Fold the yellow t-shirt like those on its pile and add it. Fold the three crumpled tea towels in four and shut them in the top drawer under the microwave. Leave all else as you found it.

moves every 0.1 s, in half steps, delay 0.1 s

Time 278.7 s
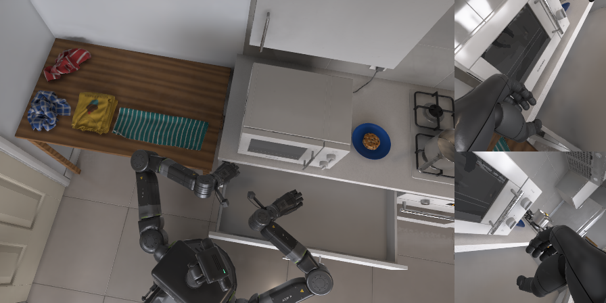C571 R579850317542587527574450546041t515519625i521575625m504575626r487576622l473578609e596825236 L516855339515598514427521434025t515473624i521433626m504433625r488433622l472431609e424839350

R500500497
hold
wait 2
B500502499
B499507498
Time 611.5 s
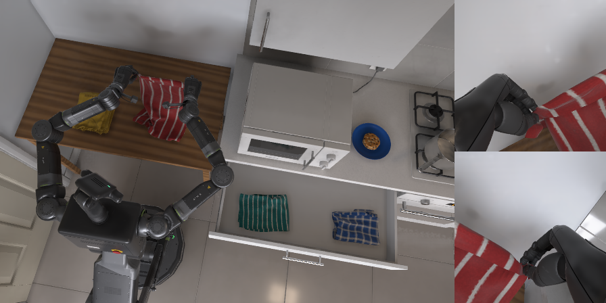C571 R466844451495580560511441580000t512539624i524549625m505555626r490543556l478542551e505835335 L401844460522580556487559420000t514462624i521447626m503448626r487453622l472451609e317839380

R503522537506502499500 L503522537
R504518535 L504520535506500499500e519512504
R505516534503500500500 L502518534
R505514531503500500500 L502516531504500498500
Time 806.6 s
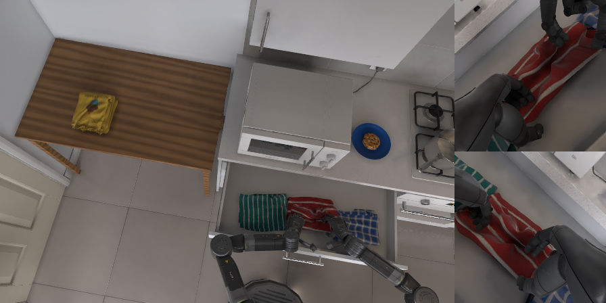C571 R637906292489599500489499599042t515518624i524575625m506575625r490540566l479539560e705849217 L602917294512599497461502408041t515481624i521426625m504425625r488425621l472423609e507871265

R495514489502500501500e501506498 Lr499500501
hold
hold
hold
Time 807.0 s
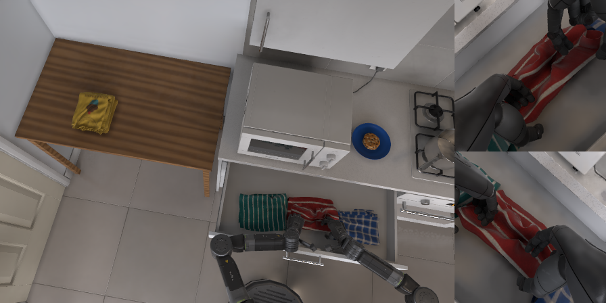C571 R636909291488599501489498599042t515518624i524575625m506575625r490540566l479539560e706850216 L602917294512599498461502408041t515481624i521426625m504425625r487425622l472423609e507871265

hold
hold
R498506499
R500514497
R498524496
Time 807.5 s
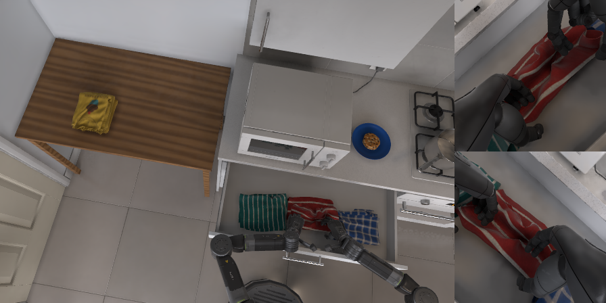C571 R636910291488599501489498599042t515518624i524575625m506575625r490540566l479539560e706850216 L602917294512599498461502408041t515481624i521426625m504425625r487425622l472423609e507871265

R498526496 Lr501500500
R498526496
R500520497
R498510499
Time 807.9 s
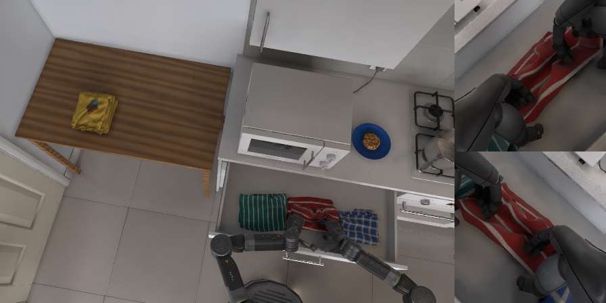C571 R636916290488599501489498599042t515518624i524575625m506575625r490540566l479539560e705853217 L602917294512599497461502408041t515481624i521426625m504425625r488425622l472423609e507871265

hold
R500500497497500500500
Lr499500500
hold
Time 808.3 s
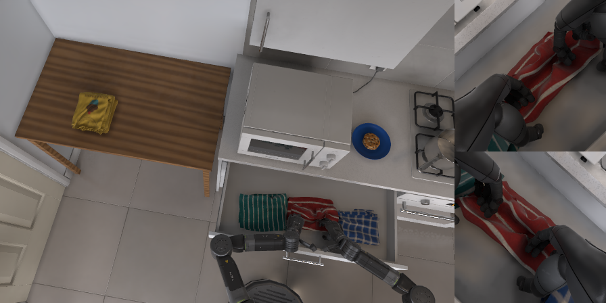C571 R636917290488599500489498599042t515518624i524575625m506575625r490540566l479539560e705854217 L602917294512599498461502408041t515481624i521426625m504425625r488425622l472423609e507871265

Rt500503500i500498500m500498500 Lt500498500i500502500m500502500r499503500l500503500
R500500500t500505500i500496500m500496500 L500498500t500496500i500504500m500504500r500505500l500505500
R500500503500498500500t500505500 L500498503i500504500r500505500l500505500
R499500504t500505500i500496500m500496500 L502498504502502501500t500497500i500504500m500504500r500505500l500505500
R499500504t500504500i500496501m500496501 Lt500497500i500504500m500504500r500505500l500505500
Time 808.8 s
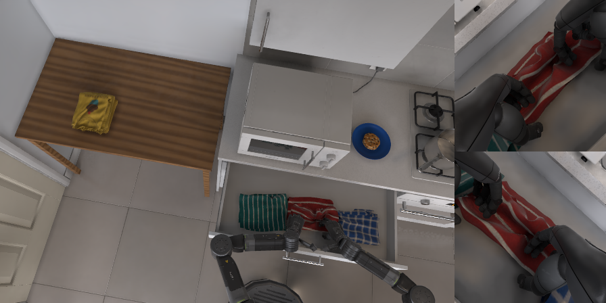C571 R636917291488599500488498599035t515522624i524572625m506573625r490540566l479539560e705854217 L602917294512599497461502408034t515478624i521429625m504428625r487429622l473427609e507871265

Rt500504500m500496501 L500498503i500504500m500504500r500505500l500505500
R499500502t500504500i500495500m500496501 L500498503t500497500i500504500m500504500r500506500l500505500
R499500504t500505500i500493500m500495500 L502498504t500497500i500504500m500504500r500506500l500505500
R499500504500498500500t500505500i500493500m500495500 L502498504t500497500i500504500m500504500r500506500l500505500
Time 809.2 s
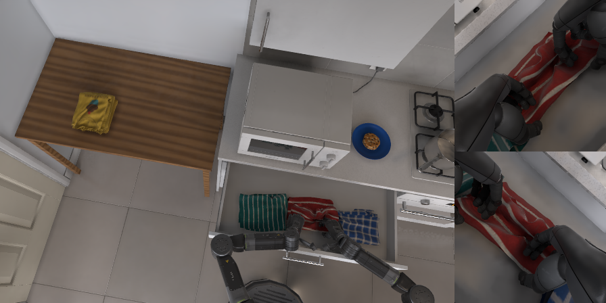C571 R635917292488599500488498599026t515527625i524568626m506568625r490540566l479539560e705854217 L602917295511599498460503408027t515475624i521434625m504433625r487435622l473433609e508871265

R500500503t500504500i500494500m500495500 L502498504500502500500t500497500i500504500m500504500r500506500l500505500
R499500502t500505499i500493499m500495500 L500496503t500496500i500504500m500504500r500506500l500505500
R498500503t500505499i500493499m500495500 L500496503i500505500m500504500r500506500l500505500
R499500504t499505500i500494500m500495500 L502498504t499496500i500505500m500504500r500506500l500505500
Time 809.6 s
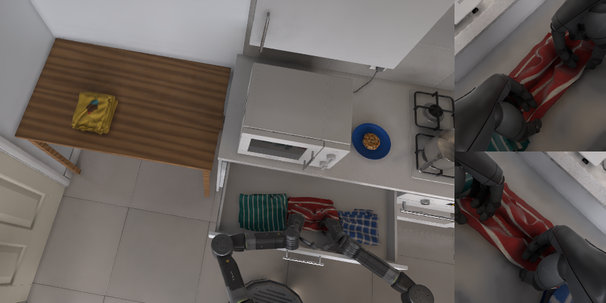C571 R635917293488599500487498599014t516531625i524559626m506563625r490540566l479539560e704854218 L603917296511599498459503409018t516472624i521439625m504438625r487443622l472439609e508871265

R499502504i500496500m500495500 Lt499496500i500505500m500504500r500506500l500505500
R499502504t499505500i500495500m500495500 L502498504t500496500i500505500m500504500r500506500l500505500
R499502504500498500500t500508500i500495500m500494500 L502498504500502500500t500495500i500505500m500504500r500505499l500505500
Rt501502499i500495499m500495500 L502498504t500495500i500505500m500504500l500505500
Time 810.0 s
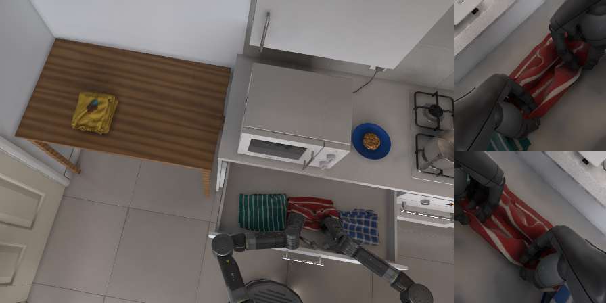C571 R635917294488599500487498599006t514533625i524552626m507557625r490540566l479539560e704854219 L603917297511599498459503409009t515468624i521445626m504443625r487450622l472446609e508871265

R499502502i500496499m500495500 L500498503t500495500i500506499m500504500l500504500
R499502502m500495500 L500498503t500494500i500506499m500505500
R499502502m500494500 Lt500493500m500505500
Rt500503500i499499500m500499500 Lt500492499m500505500
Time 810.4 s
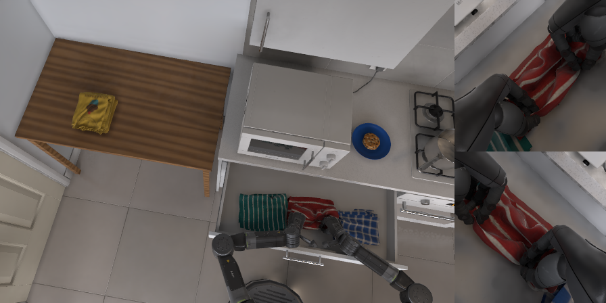C571 R635917295488599500486498599001t515534625i524548625m507552625r490540566l479539560e703854219 L603917298511599498458502409001t515464625i521450626m504447625r487453621l472451609e509871265

Rt501517495i497493497m499494496r500500498l500500499 Lt500494498m500501500
Rt503530487i495487494m498488492r500500497l501500497 Lt501480493i498511496m500504498
Rt505539480i493483491m498484490 Lt503467485i497518492m501507496
Rt506534482r500500497l501500497 Lt505458477i497523488m501510494
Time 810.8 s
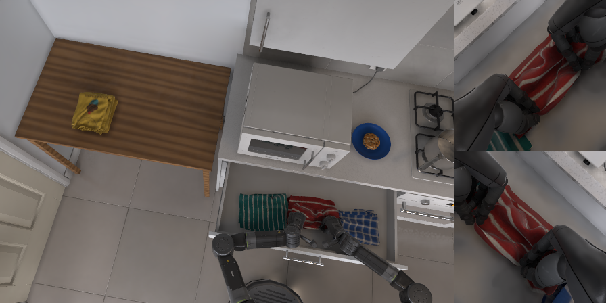C571 R635917295488599500486498599000t514540623i523544624m506546623r490540565l479539559e703854219 L604917298511599498458502409000t515464625i521450625m504451625r487453621l472451609e509871266

Rr500500497l501500497
Ri494486492r500500497 Lt505459478
Rr500500497l500500498
R501496498r500500497l500500498
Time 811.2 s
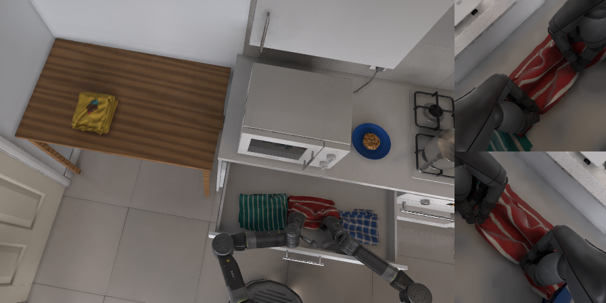C571 R635917295488599500486498599000t514544622i524545624m505545622r490540561l480539555e703855219 L604917298511599498458502409000t516461625i522449626m505452625r487453621l472451609e509871266

R500488500m499487492l500500498 L500490500
R499480502t505530483r500501498l500501498 L499482502
R499472502 L500472503498500499500
R500468503e498478503 L499468504e501480506
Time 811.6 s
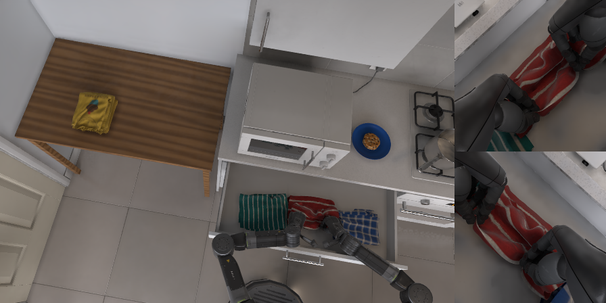C571 R635915296488599500486498599000t515544622i524545624m505545623r491540558l479540553e703854219 L604915299511599498458502409000t516461625i522449626m505452625r487453621l472451609e509870266

R501462506r499501499l500501499 L499464504500500500500e501476506
R501462506503500500500 L500464507
R501464506r499501499l500501499 L500466507503500500500
R502468507i495488493m499488492r500502499 L500468510
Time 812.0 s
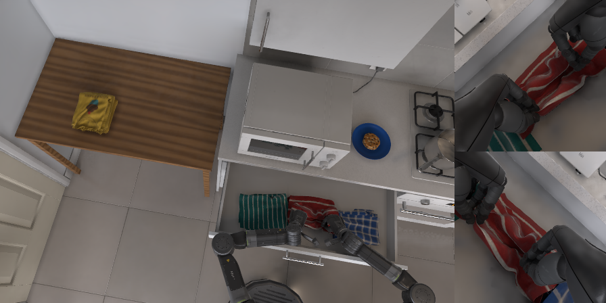C571 R635909297488599501486498599000t515544622i524545624m506545623r490541557l478541551e703849219 L604909300511599497458502409000t516461625i522449626m505452625r487453621l472451609e509866267

R502472507 L499470509
R502478504501502498500t504527486i496489494m499490494r500501499l500501499 L500476507
R502488501t504518491i497493497m499494497r500501498l500501498
Rt502510495i500496498m499498499
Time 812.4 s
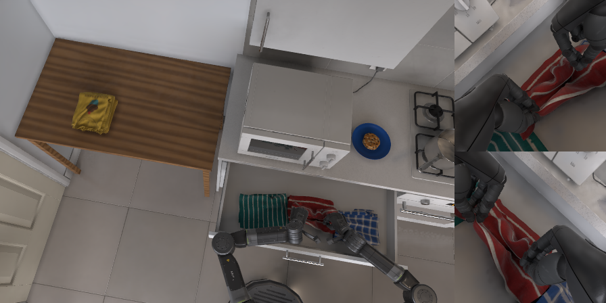C571 R636903298488599501487497599000t515544622i523547624m505546623r490543556l478542551e703847219 L604903302512599498458503409000t516461625i522449626m505452625r487453621l472451609e509863267

Rt502501498i502499499m500502501r500501498l500501498
Rt501495500i501502500m502504502r500501500l500500501
Rt500495501i500502501m500504502r500500501
R498498496t500489502i502509503m500510503r500499503l501499503 L500496497
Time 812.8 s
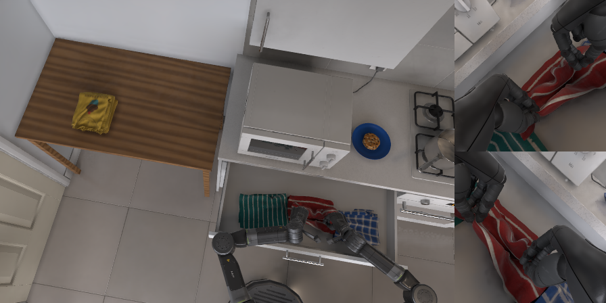C571 R636903299489599502487497599000t515543622i524550625m505548624r490544554l478543549e703847219 L604903302512599498458503409000t516461625i522449626m505452625r487453621l472451609e509863267

R498498493500502500500t499479502i503520502m499523503r500497507l502497505 L501494498
R499498492500502497500t500474501i501527500m501524500r500496507l501498506 L501494498
R500498490500502497500i499522499m501522499r500498508l501498507 L501494498501502498500
R500498490500502497500l500499505 L501494496
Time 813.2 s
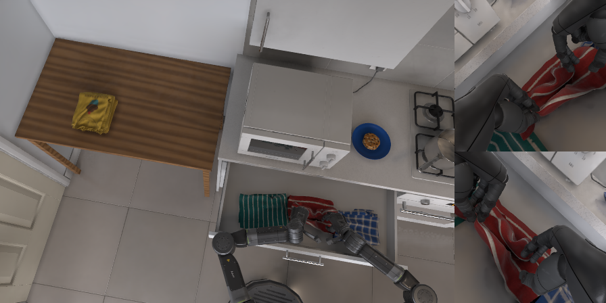C571 R636903298489599502488497599030t515523624i527568627m504568627r490541561l479540554e703847219 L604902302512599498458503409000t516461625i522449626m505452625r487453621l472451609e510863267

R500500490500504497500i498504499m501506500r500501503 L501492496500502500500
R498500489500504497500 L501492496
R498502489500504497500t500500501r500500501 L501492498500502500500
R500502490500504497500t500501501m501499500 L502492497
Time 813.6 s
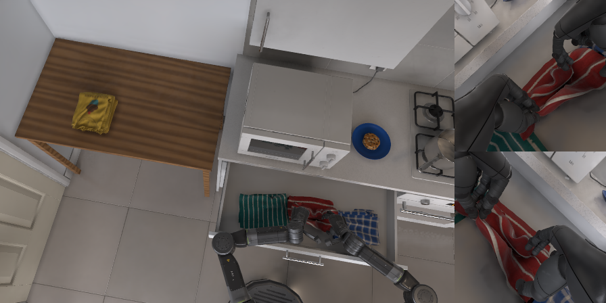C571 R636903296491600501490498599052t515513624i524580626m506580626r490540566l479539559e703846219 L604901302512599498457503410000t516461625i522449626m505452625r487453621l472451609e509863267

R498502489500502497500 L501490496500502500500
R497504488501504496500 L502490494
R499508487499504494500 L502490494498502499500
R498516486499506494500 L504488495
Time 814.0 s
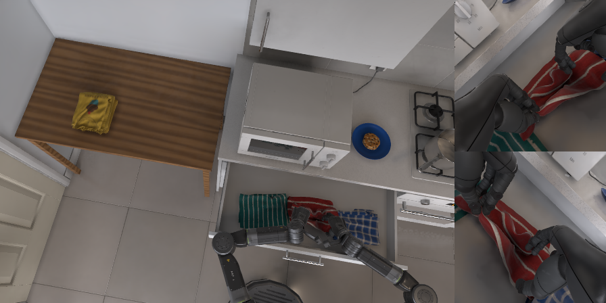C571 R636904294494600502493498600051t515514624i524580626m507580626r490540566l479539559e703846219 L604900301512599498456503410000t516461625i522449626m505452625r487453621l472451609e510862267

R498520486499506494500 L504488495501502498500
R498522486499506494500 L504488495
R498522489499504494500 L502490494500502500500
R499522492501504496500e495504506 L501492496
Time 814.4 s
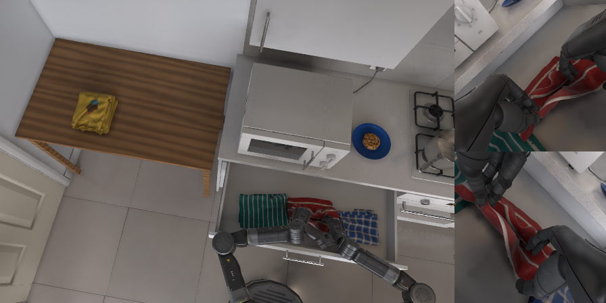C571 R636908292498600501497499600051t515514624i524580626m507580626r490540566l479539559e702848220 L605898301513599498455504411000t516461625i522449626m505452625r487453621l472451609e510862268

R499520494501504496500
R500518497 L501496498
R500516497
R501516498
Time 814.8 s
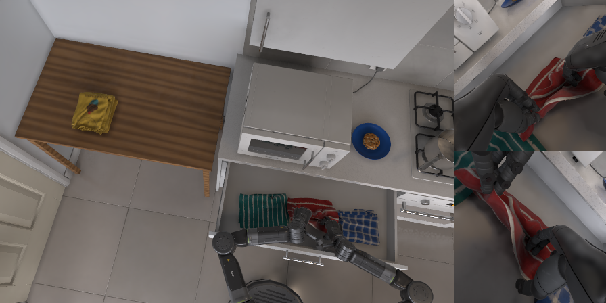C571 R636913291500600501499499600051t515514624i524580626m507580626r490540566l479539559e701849222 L606897300513599497454503411000t516461625i522449626m505452625r487453621l472451609e510861268

R501514498
R498512499
R498510499
R500506497
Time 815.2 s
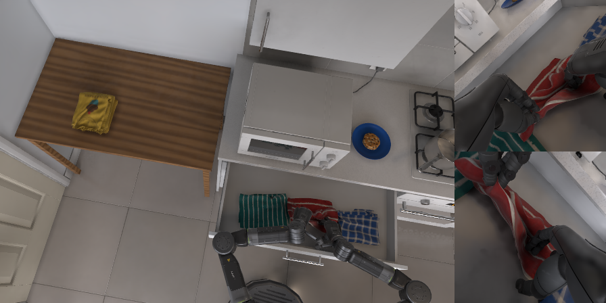C571 R636916291500600501499499600051t515514624i524580626m507580626r490540566l479539559e701851222 L606897300513599497454503411000t516461625i522449626m505452625r487453621l472451609e510861268

Ri499500500m500501500
hold
hold
Ri500499500m500501500
Rt500503500i500496500m500497500 L499500494
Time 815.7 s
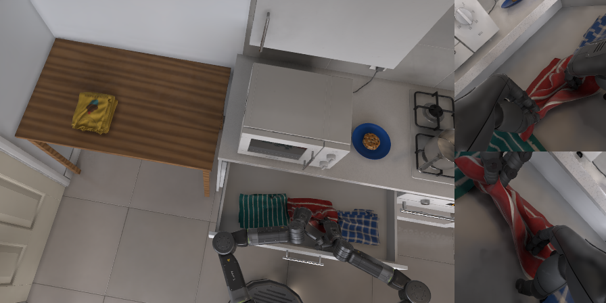C571 R636917291500600502499498600051t515514624i523580626m506579625r490540566l479539559e701852222 L606897300513599497454503411000t516461625i522449626m505452625r487453621l472451609e510861268

R500502500t500505500i500495500m500495500 L496506485498500499500
R500502503t500505500i500495500m500495500 L493512475496498499500
R500504503t500505500i500494500m500495500 L493512472494498501500e492500497
R499504502497500500500t500504500i500494500m500495500 L495508479496498502500
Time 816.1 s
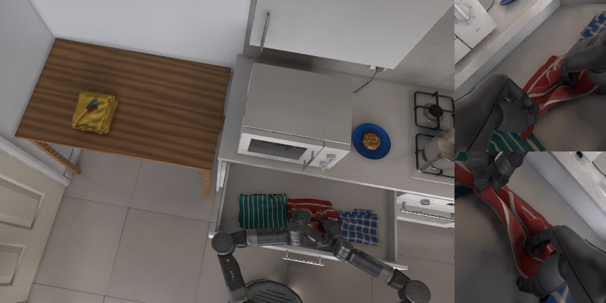C571 R636917292500600502499498600042t515518625i524576626m506575625r490540566l479539559e700852222 L605899297513599495455502411000t516461625i522449626m505452625r487453621l472451609e509862267

R500504500t500504500i500494500m500495500 L497502488
R500504500t500504500i500494500m500495500
R500504503t500504500i500494500m500495500
Rt500505500i500494500m500495500
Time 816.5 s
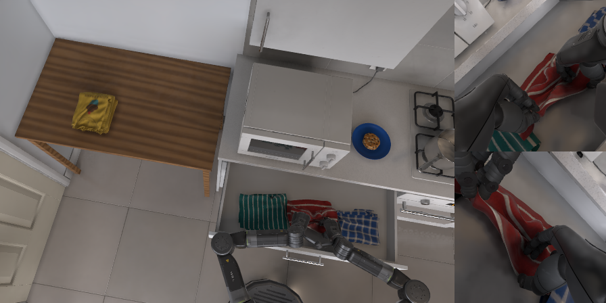C571 R636917292500600501499499600031t515523625i524569626m506569625r490540566l479539559e700852222 L604900295512599494455500410000t516461625i522449626m505452625r487453621l472451609e509862267

R500504500t500505500i500494500m500495500
R500504500t500505500i500494500m500496501
R502504501t500505500i500494500m500496501
R502504501t500505500i500494500m500495500
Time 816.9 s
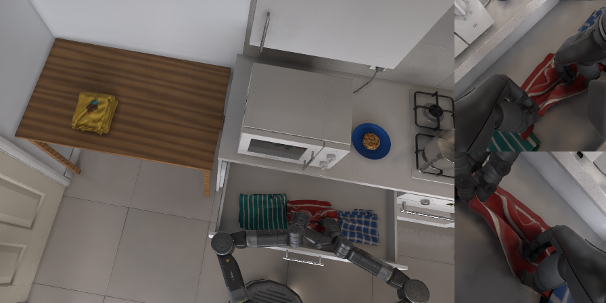C571 R636917294500600501499499600019t515529625i524562626m506563625r490540566l479539559e699852223 L604900295512599494455500410000t516461625i522449626m505452625r487453621l472451609e509862267

R502504501498502499500t500505500i500493500m500494500
R502504501t500505500i500493500m500494500
R502504501t500506500i500493500m500495500
R499506502t499507500i499492499m500494500
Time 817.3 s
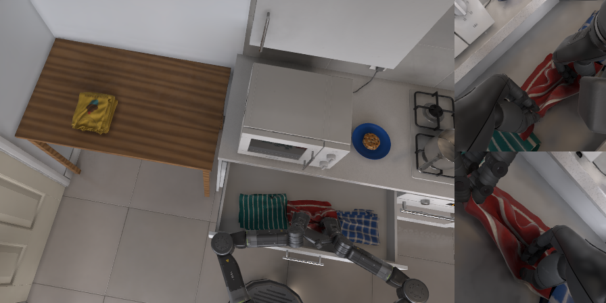C571 R636917295500600501500499600009t516532625i524556627m507557626r490540566l479539559e699852223 L604900295512599494455500410000t516461625i522449626m505452625r487453621l472451609e509862267

R499506502t499504499i499491498m500493499
R500506503m500493499
R502506504t500516495i498494498m499494497r500500499
R500506503500502500500t502531489i496489496m498489494r500500497l500500498
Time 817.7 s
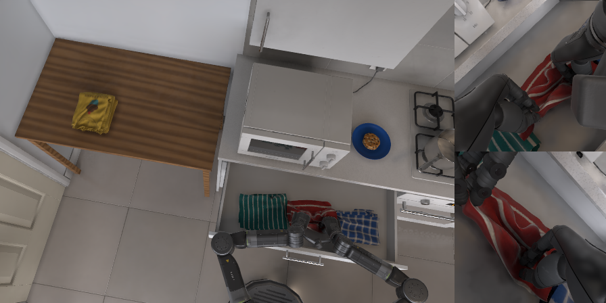C571 R636917296500600501500499600004t515531626i524548625m507552626r490540566l479539559e698852224 L604900295512599494455500410000t516461625i522449626m505452625r487453621l472451609e509862267

R502506501t504543480i494484492m498484490
R502506501t505542479i494482491m499483489r500500497l501500497
R502506501r500500497
Rt505541478r500500497l501501498
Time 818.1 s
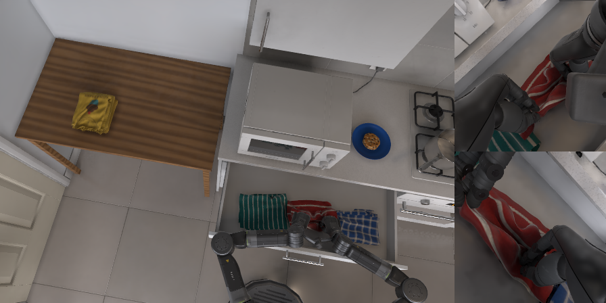C571 R636917296500600501501499600000t515536625i524548625m506552625r490540563l479539557e698852224 L604900295512599494455500410000t516461625i522449626m505452625r487453621l472451609e509862267

Rr500500497l500501498
Rt506532481r500500497l500500498
Rm499488493l500500498
Rr500501497l500501498
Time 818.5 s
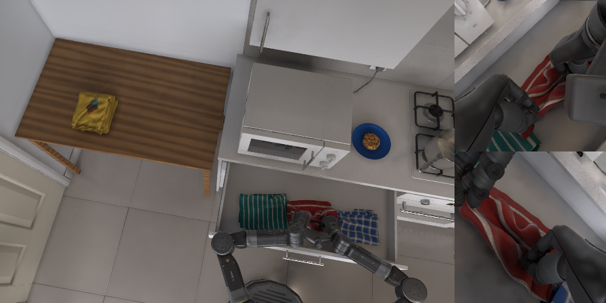C571 R636917297500600501501499600000t514545622i523545624m505547623r491540559l479540554e698852224 L604900295512599494455500410000t516461625i522449626m505452625r487453621l472451609e509862267

R501500498t505528485i495488494m499490494r500501499l500500499
R501494498499498502500t502508496i500501500m500504500r500500502l500500502 L500498500
R502490497t501482502i501523503m501523503r500499506l500499504
R502484497500498503500t500468502i500534501m501529502 L500496500
R500480497500498503500t500468503i499533500m500523502l501498503 L499494502
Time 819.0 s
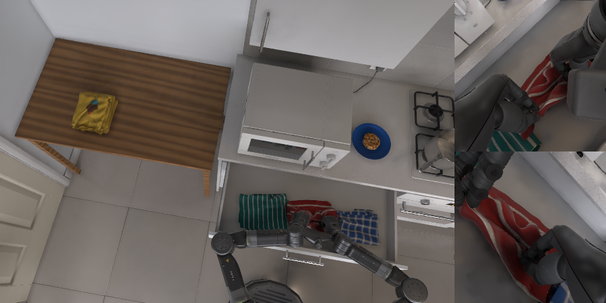C571 R636917297500600500500500600000t515544622i525551625m506554624r491540560l479540555e698852224 L604900295512599494455500410000t516461625i522449626m505452625r487453621l472451609e509862267

R500478497499496504500t500480500i498521498m499516500r499500502l501499503 L500492503
R501478498499496504500i499507499r499500502l500500502e506486495 L499492504
R502478497501496506500 L499490504
R504476495500496507500r500501502l500501501 L499488504502498501500
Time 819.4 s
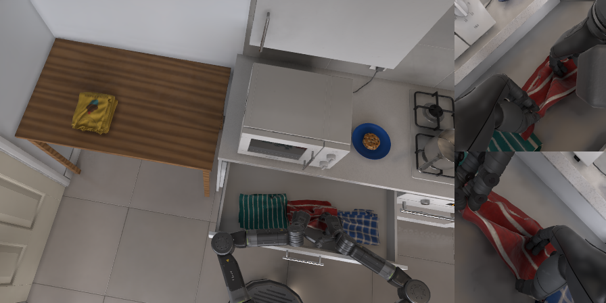C571 R636913296497600500498500600055t515512625i523584625m506581625r490540564l479538558e700850223 L604899296512599494455500410000t516461625i522449626m505452625r487453621l472451609e509862267

R504474495499494509500 L499484504504498501500
R506472495500494510500 L500482507504498501500
R508474496500494510500 L499480509503498502500
R506476495500494510500 L500478510505498504500
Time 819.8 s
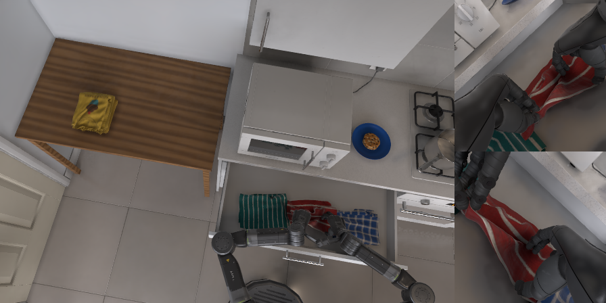C571 R637908296491600500494500600057t515511624i523583625m506583625r490540566l479539559e703848220 L604897298512599496456502410000t516461625i522449626m505452625r487453621l472451609e509860268

R508478496499496509500 L500476510
R506480495499496512500 L500476510504500501500
R505480496499496512500 L500478510504498501500
R505484496499496509500 L500478510
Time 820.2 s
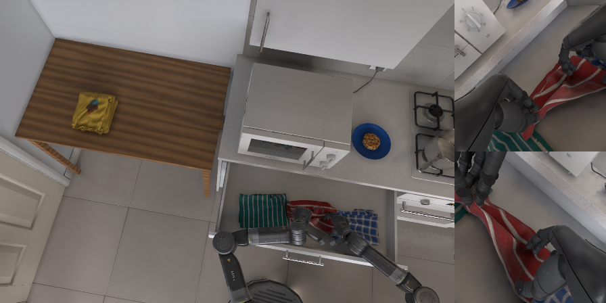C571 R638904295484599499490500600057t515511624i523583625m506583625r490541566l479539559e706848217 L604892300510599499457504410000t516461625i522449626m505452625r487453621l472451609e510858268

R505484496499498509500 L500478510503498502500
R505486496499498509500 L500480510
R504488495500498507500 L499480509503500500500
R504490495500498507500 L499482509503500500500
